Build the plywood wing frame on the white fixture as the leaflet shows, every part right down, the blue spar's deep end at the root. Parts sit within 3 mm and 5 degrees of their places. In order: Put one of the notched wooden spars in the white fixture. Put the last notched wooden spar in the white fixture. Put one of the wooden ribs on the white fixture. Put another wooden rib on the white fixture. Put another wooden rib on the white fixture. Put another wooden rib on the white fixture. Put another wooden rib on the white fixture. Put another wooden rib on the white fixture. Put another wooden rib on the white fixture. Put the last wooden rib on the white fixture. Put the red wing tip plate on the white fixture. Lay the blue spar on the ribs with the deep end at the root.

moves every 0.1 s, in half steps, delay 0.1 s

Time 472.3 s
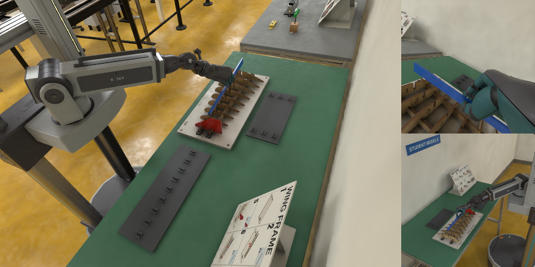C548 R510667482529591530594478475002t515540621i523559622m506554623r492528564l483531556e446625461

R500508500
hold
hold
hold
hold
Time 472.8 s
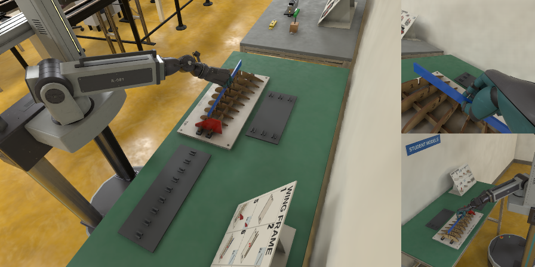C548 R509672485529591531594479475002t515540621i523559622m506554623r492528564l483531556e445627462

hold
R502498496
hold
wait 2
R502510498502502504500
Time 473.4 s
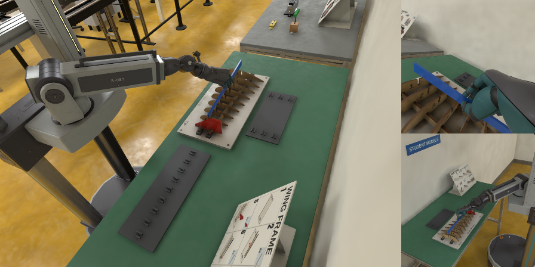C548 R509671484529591531594479475002t515540621i523559622m506554623r492528564l483531556e445627462

R504520498502504506500
R504522498502504506500
R504518498502504504500
R502512498
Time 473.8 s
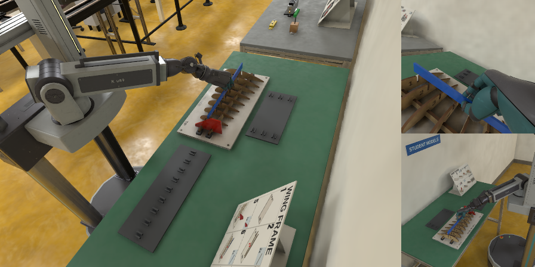C548 R509675484526591531594482472002t515540621i523559622m506554623r492528564l483531556e447629462

hold
hold
hold
R504504496502500502500
R504508496t497511495i500497499m499490495
